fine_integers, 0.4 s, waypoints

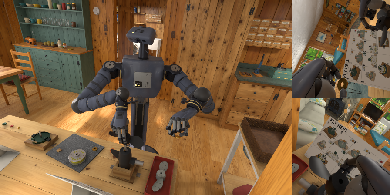R 543 -87 255, 9 14 -99, 98 -17 7, 46, tips 15 13 124, 24 75 125, 7 74 125, -10 42 56, -22 42 51. L 656 140 362, 53 -8 -84, -29 92 -27, 13, tips 18 -27 107, 18 -66 108, 6 -44 67, -10 -42 59, -21 -41 53. Base. Camera 1160 -40 806, -89 6 -46, 4 100 7
54303,-8730,25517,-23580,-19873,-2468,4645,1538,1303,12419,2384,7536,12508,659,7360,12483,-1038,4196,5618,-2199,4178,5112,65577,13976,36232,-4908,25471,-2502,1329,1764,-2658,10708,1774,-6612,10799,646,-4362,6671,-1016,-4208,5886,-2123,-4103,5330,0,0,0

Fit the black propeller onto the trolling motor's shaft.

54218,-8727,24941,-23588,-19870,-2472,3145,1698,3534,12021,2257,6417,12300,633,6260,12172,-1012,4181,5644,-2132,4095,5174,65549,13981,36259,-4907,25468,-2504,0,1820,-3065,10585,1831,-6232,10663,644,-4363,6661,-1029,-4217,5873,-2073,-4108,5315,-9,0,-5
